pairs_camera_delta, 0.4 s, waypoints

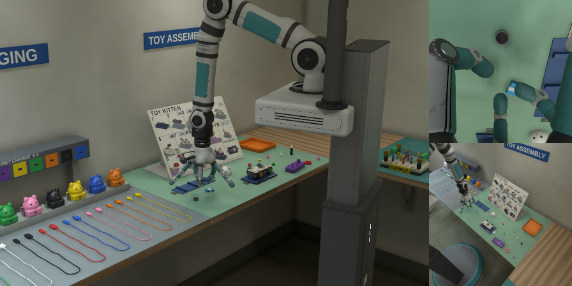R -43 151 2010, 1 95 30, 13 -30 94, 35, tips 0 -26 132, 112 -36 130, 15 21 132, -15 21 133, -113 -37 129. Base. Camera 811, 0 -95 -30

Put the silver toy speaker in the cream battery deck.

position x=-24 y=+38 z=-13 rotation rx=+0.0 ry=-1.5 rz=-0.1 grip=-1 index index_x=+1 index_y=+0 index_z=-1 middle middle_x=+1 middle_y=+0 middle_z=+0 ring ring_x=+0 ring_y=+0 ring_z=+0 little little_x=+0 little_y=+0 little_z=+0 | base forward=+0 left=+0 turn_left=+0.0
